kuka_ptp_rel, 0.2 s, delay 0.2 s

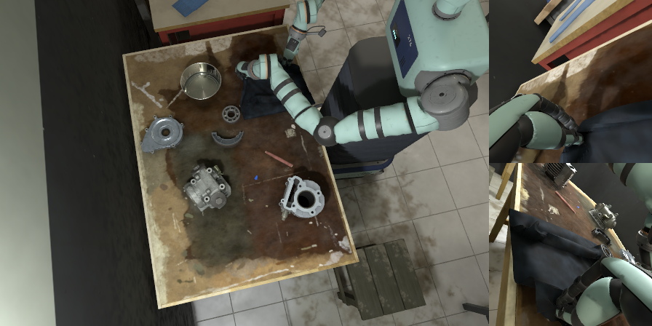R joints 26 50 -37 127 65 -73 28, 391 -132 33, 1 2 -100, 61 79 2, 0, tips 12 29 103, 17 37 104, 4 35 103. L joints 67 12 -57 70 56 -69 47, 561 -93 31, -1 1 -100, -79 62 1, 0, tips 14 -41 104, 17 -52 105, 4 -44 105. Torso joints 209. Base. Camera 633 538 1145, -3 -26 -97, -100 10 1

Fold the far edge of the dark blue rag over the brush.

R: PTP_REL {A1 0.84, A2 0.05, A3 -0.01, A4 0.64, A5 0.75, A6 -1.03, A7 1.28}
L: PTP_REL {A1 0.23, A2 0.44, A3 0.40, A4 0.47, A5 0.70, A6 -0.67, A7 -0.01}
